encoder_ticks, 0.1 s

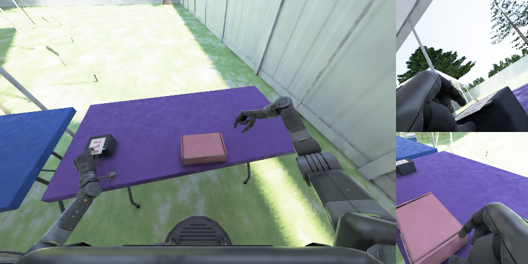R joints 51 28 -24 48 88 -86 -31, 546 -218 937, -40 48 -78, 74 67 3, 17, tips 15 24 124, 15 70 126, 6 43 74, -9 40 66, -21 39 60. L joints -10 38 -3 75 -105 -37 153, 453 559 840, 78 36 -50, -42 -28 -86, 15, tips 15 -26 124, 16 -68 125, 6 -43 74, -10 -40 66, -21 -39 59. Torso joints 364. Base. Head 0 49. Camera 72 1 1453, 66 0 -75, 0 -100 0
2630,2364,1770,2599,3055,1065,1695,17,15,24,124,15,70,126,6,43,74,-9,40,66,-21,39,60,1931,2481,2010,2898,857,1629,3784,15,15,-26,124,16,-68,125,6,-43,74,-10,-40,66,-21,-39,59,364,0,0,2048,2048,2601

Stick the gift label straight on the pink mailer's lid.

2630,2364,1770,2599,3055,1065,1695,18,15,24,124,15,70,126,6,43,75,-9,40,66,-21,39,60,1931,2480,2011,2899,858,1630,3783,14,15,-27,124,15,-67,125,6,-43,74,-10,-41,66,-21,-38,59,364,0,0,2048,2049,2601
